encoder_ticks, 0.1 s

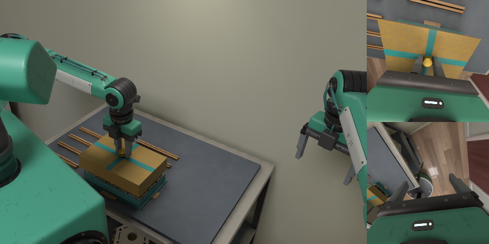R joints 103 45 -86 85 -82 104 -139, 647 -301 315, 0 0 -100, 0 -100 0, 110. L joints 96 54 -100 126 90 -84 -95, 459 220 142, 0 0 -100, 22 -97 0, 27. Torso joints 607. Base. Camera -39 -472 858, 61 55 -58, 70 -72 5
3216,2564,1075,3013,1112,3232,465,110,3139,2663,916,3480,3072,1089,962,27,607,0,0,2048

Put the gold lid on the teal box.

3216,2564,1075,3013,1112,3232,465,110,3122,2660,908,3473,3053,1101,959,0,607,0,0,2048
